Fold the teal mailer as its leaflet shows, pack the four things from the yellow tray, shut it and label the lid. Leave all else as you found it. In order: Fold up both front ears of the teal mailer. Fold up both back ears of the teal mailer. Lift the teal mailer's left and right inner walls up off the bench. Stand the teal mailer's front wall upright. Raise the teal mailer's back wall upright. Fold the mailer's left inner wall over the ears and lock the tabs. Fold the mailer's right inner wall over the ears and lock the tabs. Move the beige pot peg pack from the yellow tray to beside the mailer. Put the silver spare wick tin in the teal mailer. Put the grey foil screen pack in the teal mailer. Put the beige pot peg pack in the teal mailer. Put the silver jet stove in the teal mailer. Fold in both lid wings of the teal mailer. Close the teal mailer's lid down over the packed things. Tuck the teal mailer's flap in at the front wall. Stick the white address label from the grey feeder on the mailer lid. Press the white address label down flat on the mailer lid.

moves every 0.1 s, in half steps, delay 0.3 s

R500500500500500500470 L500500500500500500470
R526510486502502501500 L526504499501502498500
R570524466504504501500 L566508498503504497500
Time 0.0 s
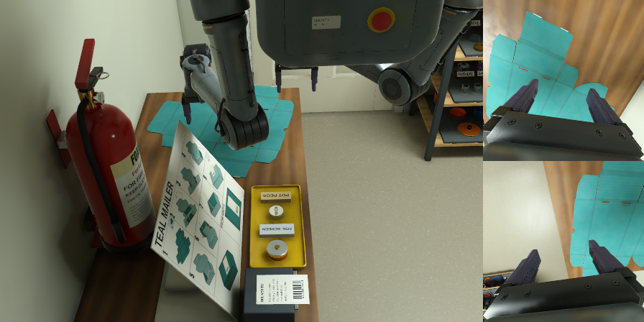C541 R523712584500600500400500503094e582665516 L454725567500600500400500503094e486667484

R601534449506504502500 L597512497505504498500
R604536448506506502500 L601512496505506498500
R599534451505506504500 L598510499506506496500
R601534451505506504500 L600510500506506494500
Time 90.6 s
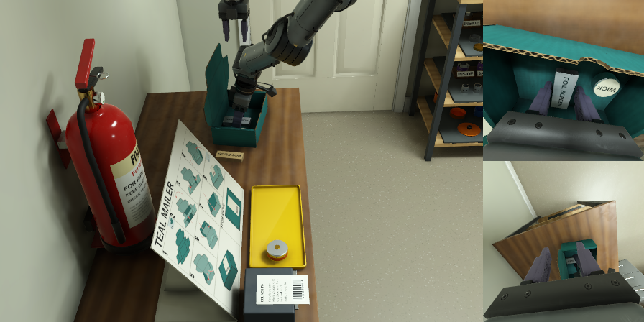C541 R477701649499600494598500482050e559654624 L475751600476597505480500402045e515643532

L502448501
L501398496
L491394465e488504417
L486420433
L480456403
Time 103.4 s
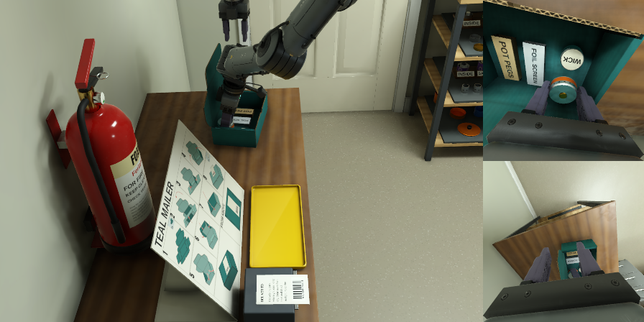C541 R477701649499600494598500482050e559654624 L467745586476597504481499402052e509642516

L499500497
hold
hold
hold
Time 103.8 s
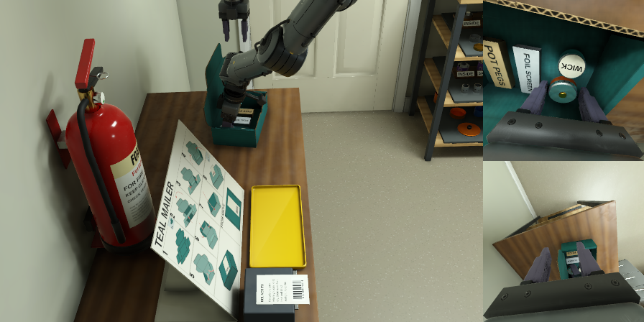C541 R477701649499600494598500482050e559654624 L467749586476597505480500402061e510643519

L502458501
L503414499500502500489
L500396489497510501500e487492442
L503400480496520501500e487488447
L505404468493536502500e486486444
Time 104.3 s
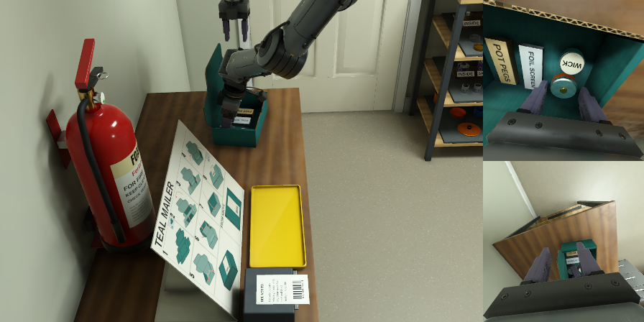C541 R477701649499600494598500482050e559654624 L467743586476597505480500402061e510643517

R497500497 L510410455491550501500e486480440
R484500479 L508416450490558503500e481474442
R471500464500502500500 L503422450491564501500
R467500461 L490438456490566498500
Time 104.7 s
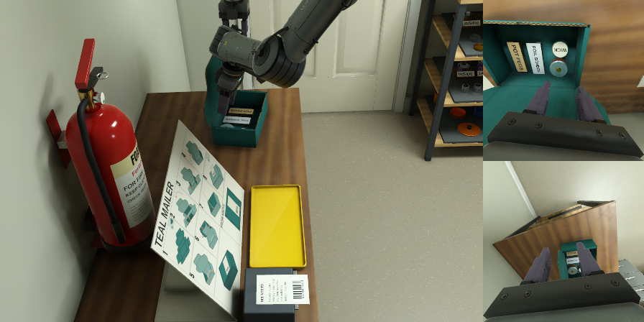C541 R477701649499600494598500482050e559654624 L468721581476597507461496408050e508640504

R471500464498502499500 L479458465489566494500
R479498475 L470474472488568491500
R488498485499502502500 L463482474489568490500e455450496
L461486479491566490500e447440504
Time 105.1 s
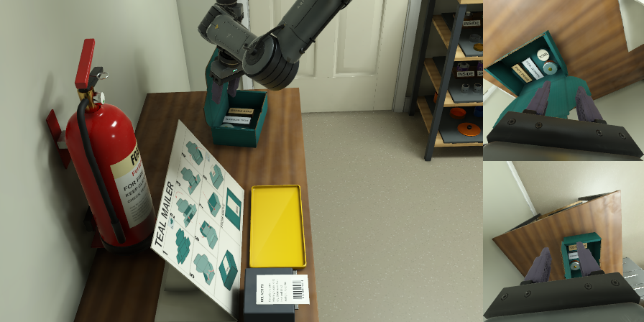C541 R471701642499600493598500481050e557654625 L468706571480597511423491437050e503634492

L458490481491564490500e447436513
L460492481491560490500e453440519
L464492483493554491500e460446522
L477494487496538494500e474464518
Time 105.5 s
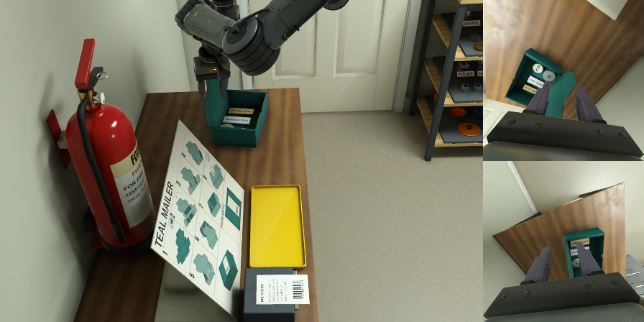C541 R469701639498600493598500480050e555654625 L460702565492599511402494483050e493623491

L488498493497520497500
L497500497
hold
L500500500
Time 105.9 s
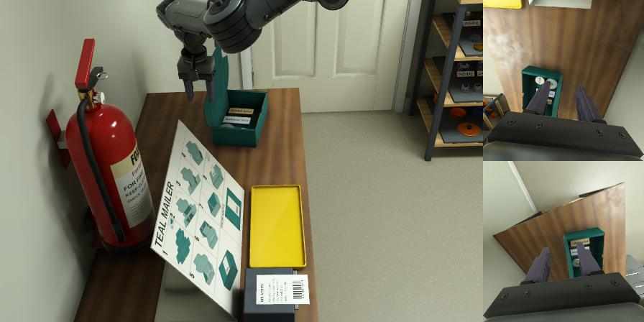C541 R469701639498600493598501480050e555654625 L453701562501600507402499518050e485612495

hold
R498506499 L499506502
R498534495 L501534504
R496564492 L504564508
R501572492 L507572509
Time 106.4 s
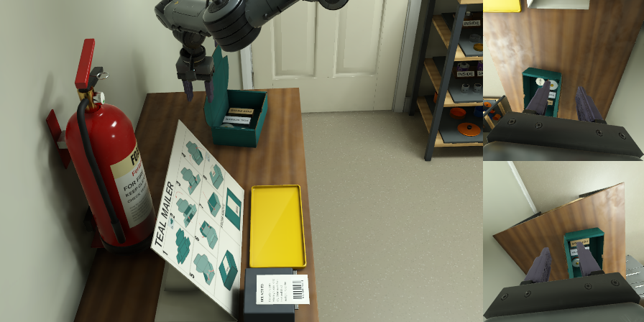C541 R469701639498600493598500480050e555653626 L453701562501600507402500519050e484611495

R498560493500498500500 L504560506
R498534495 L499534502
hold
hold
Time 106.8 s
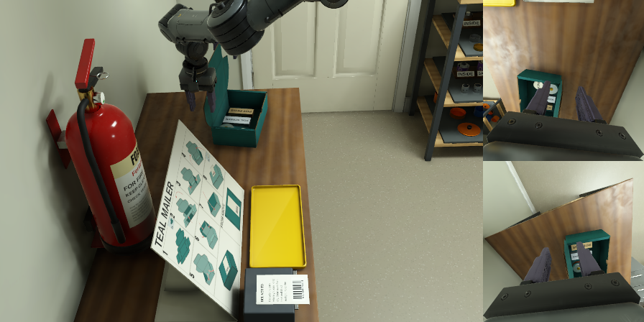C541 R468712638498600493598500480050e556654632 L453712563502600507402500519050e486616500

R501500498500500500460 L500498500500500500460
R503500499500500500460 L500498500500500500460
R500500500500500500460 L499500502500500500460
R500500500500500500460
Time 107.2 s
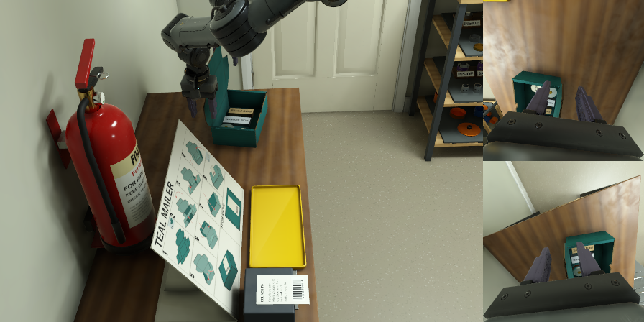C541 R468717637498600493598500481050e556654634 L453717564501600507402500519050e487618501

R500500500500500500465 L500500500500500500464
hold
R500500500
hold
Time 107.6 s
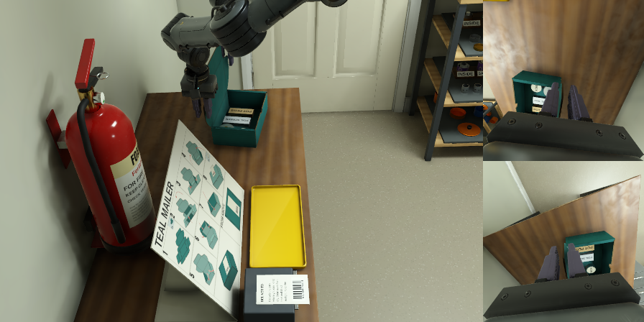C541 R468717637498600493598500481013e556654634 L453717564501600507402500519014e487618501

hold
hold
R510500495499522502500 L511500500501476503500
R520500492499546504500 L523500500502454505500
R528502487499554504500 L532502501502448505500
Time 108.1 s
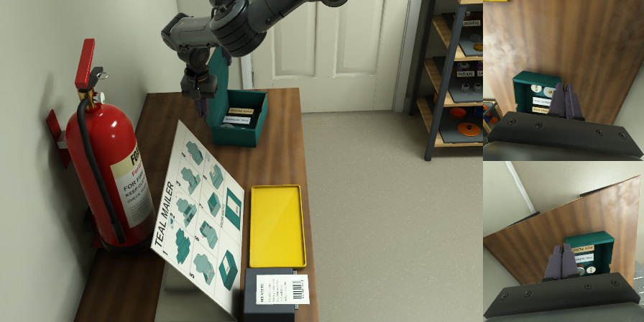C541 R468717637498600493598500481006e556654634 L453717564501600507402500519006e487618501

R524502487500554506500 L528502504503448503500
R521502484500552506500 L527502508505448504500
R522504480497552508500 L528504510506446506500
R523504478497552508500 L527504514506448506500e522522487
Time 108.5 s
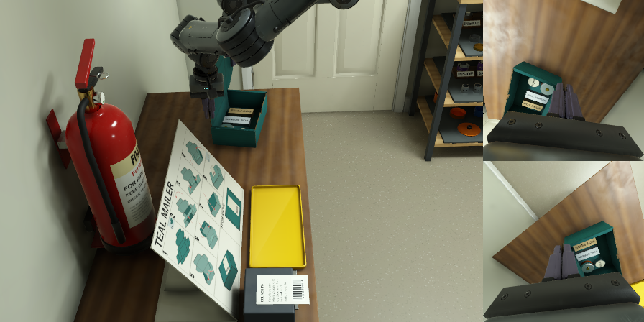C541 R472717635494600494587502451006e563656633 L458717563496600507401496487006e490621496

R521504476497552509500 L528506517506448506500e520522490
R518506475496552511500 L525506518507448509500
R516506474496552511500 L527508518509448510500
R514508473496552511500 L525508520510450508500
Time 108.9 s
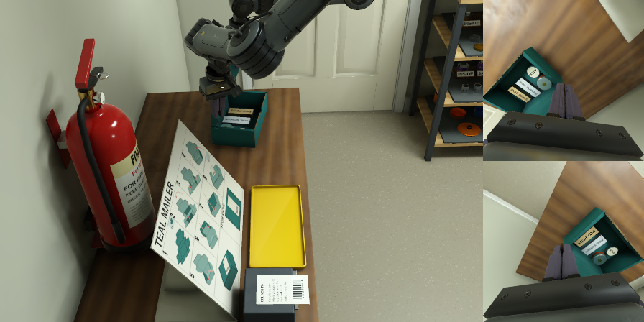C541 R477717633487599496565505424006e573657633 L463717564489599508411494454006e495626492

R514508473493552512500 L522508521510450508500
R512508472493550514500 L520508522511450510500
R510510474493548514500 L520510522513450511500
R508510473490548516500 L518510521515450512500
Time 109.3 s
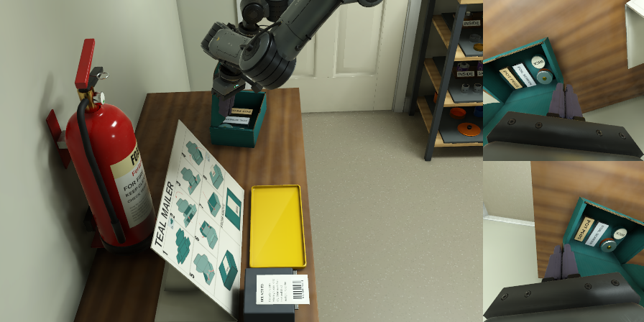C541 R481719627477597501525507403006e582657638 L469719568479597507440493420006e501632490

R508512473489548519500e521498489 L516512521516454514500e519512494
R512518479494536528500e533496491 L517518517517466523500e495492490
R514524484500522534500 L520524509514480533500e471474492
R517528489504510536500 L520528503511490536500e458470510
